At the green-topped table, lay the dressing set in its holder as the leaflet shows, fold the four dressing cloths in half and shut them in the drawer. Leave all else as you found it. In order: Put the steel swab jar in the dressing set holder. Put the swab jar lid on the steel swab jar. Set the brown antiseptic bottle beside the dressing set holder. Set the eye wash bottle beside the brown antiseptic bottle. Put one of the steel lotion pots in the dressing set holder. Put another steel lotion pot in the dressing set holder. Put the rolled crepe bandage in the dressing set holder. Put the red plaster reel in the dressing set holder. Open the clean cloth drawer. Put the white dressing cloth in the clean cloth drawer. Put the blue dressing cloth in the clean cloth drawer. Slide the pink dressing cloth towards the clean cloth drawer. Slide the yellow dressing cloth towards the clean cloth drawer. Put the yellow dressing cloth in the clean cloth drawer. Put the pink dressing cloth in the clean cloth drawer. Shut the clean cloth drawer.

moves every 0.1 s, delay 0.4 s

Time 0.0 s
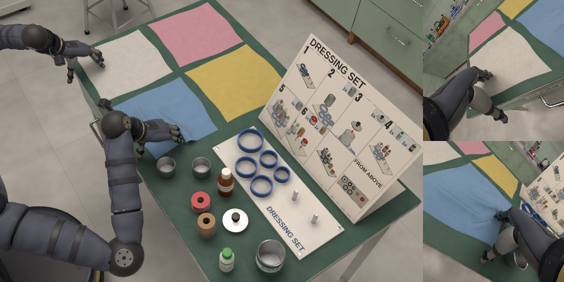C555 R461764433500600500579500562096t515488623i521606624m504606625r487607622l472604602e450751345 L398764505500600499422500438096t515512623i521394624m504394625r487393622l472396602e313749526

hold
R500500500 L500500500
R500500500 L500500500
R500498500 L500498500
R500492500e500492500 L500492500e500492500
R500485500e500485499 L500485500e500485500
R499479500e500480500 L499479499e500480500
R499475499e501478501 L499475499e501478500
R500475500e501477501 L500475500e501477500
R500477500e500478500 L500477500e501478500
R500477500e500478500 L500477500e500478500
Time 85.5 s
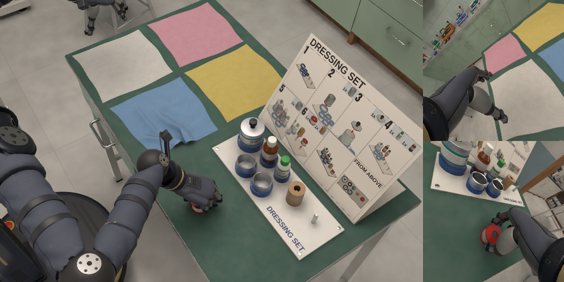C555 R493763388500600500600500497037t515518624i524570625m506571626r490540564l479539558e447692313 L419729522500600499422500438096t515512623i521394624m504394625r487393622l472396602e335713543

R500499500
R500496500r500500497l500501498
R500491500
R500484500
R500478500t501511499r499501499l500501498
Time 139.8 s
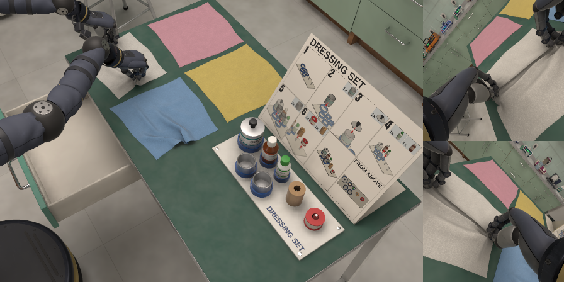C555 R438762499501600501576499565000t515544622i526554625m505556624r490543556l478542551e405700404 L412762538501600500410501456000t516454625i522441625m502453625r488452621l473450610e315697506

R500487500 L499488500
R500490499 L500491500
R500494499 L500494500
L500496500
R500499500
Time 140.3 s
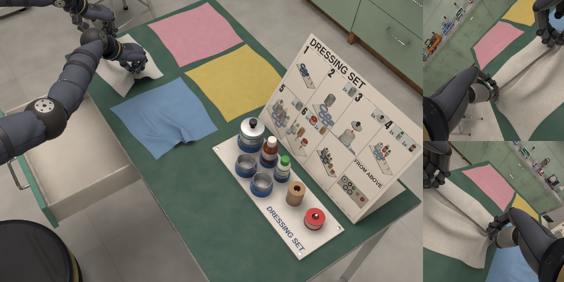C555 R438755499501600501576499565000t515544622i526554625m505556624r490543556l478542551e408696403 L412755538501600500410501456000t516454625i522441625m502454625r488452621l473450610e314693507

hold
hold
R500497499 L500498500
R500495499 L500495500
R501491499 L500491500
R500487499 L499487500
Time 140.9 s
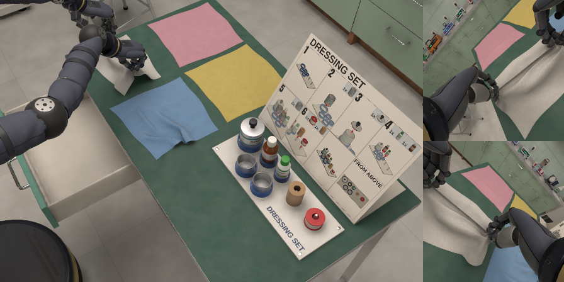C555 R438753499501600501576499565000t515544622i526554625m505556624r490543556l478542551e409695403 L412753538501600500410501456000t516454625i522441625m502454625r488452621l473450610e313692508

R500484499e505488499 L499484500
R500483499 L499483500
R500482499 L499482500
R500482499 L499482500
R500482497 L500483498
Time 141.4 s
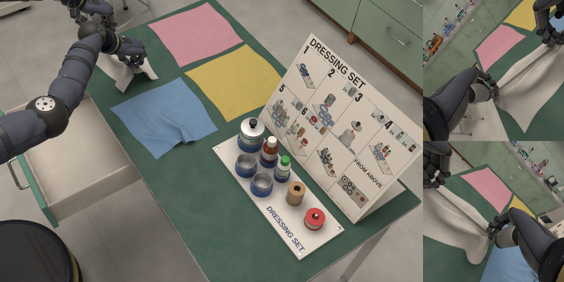C555 R438749499501600501576499565000t515544622i526554625m505556624r490543556l478542551e410693402 L412749538501600500410501456000t516454625i522441625m502454625r488452621l473450610e313690508

R500484495 L499483496
R500484493 L499484494e497490502
R500485491 L499485492e497490502
R500486489 L499486491500499501500e498492501
R499487488499500501500 L498487490e497494501
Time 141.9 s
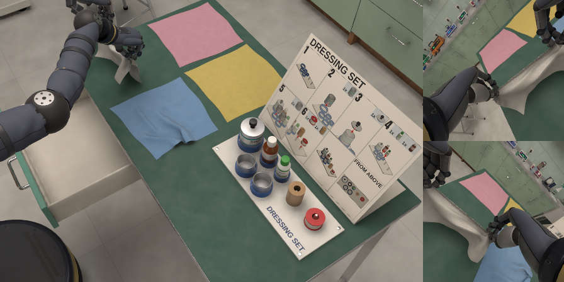C555 R438739499501600501576499565000t515544622i526554625m505556624r490543556l478542551e412687401 L412740538501600500410501456000t516454625i522441625m502454625r488452621l473450610e312686509

R500487489 L499487490e498492502
R500489490 L499489491
R500492492 L498492494
R500493495 L499494497
L499498499
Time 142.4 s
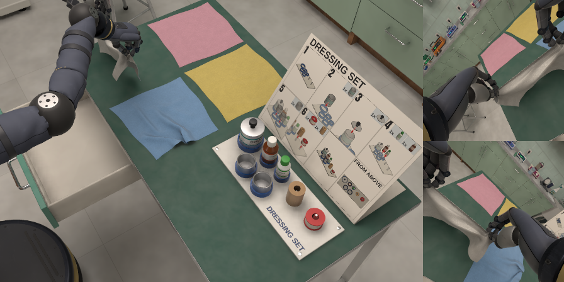C555 R438731494500600501576499565000t515544622i526554625m505556624r490543556l478542551e417683396 L412732533501600500411501455000t517454625i522441625m502454625r488452621l473450610e310682510

L499499500500500501500
hold
hold
hold
hold
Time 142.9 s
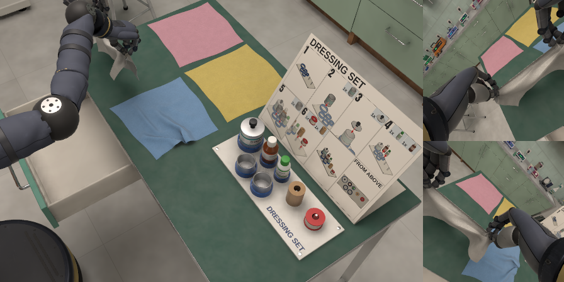C555 R437727491500600501576500565000t515544622i526554625m505556624r490543556l478542551e420682393 L412728530501600500411501455000t517454625i522441625m502454625r488452621l473450610e309680511

hold
hold
hold
hold
hold
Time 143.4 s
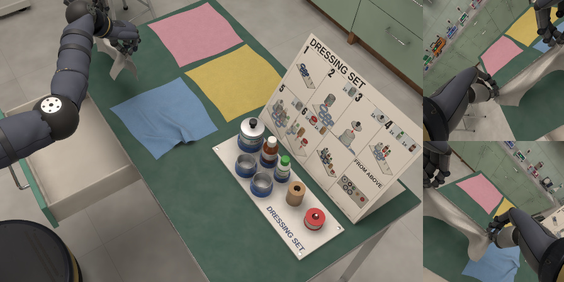C555 R438727491500600500576500565000t515544622i526554625m505556624r490543556l478542551e420682393 L412728530500600500411500455000t517454625i522441625m502454625r488452621l473450610e310679511

hold
hold
hold
hold
hold
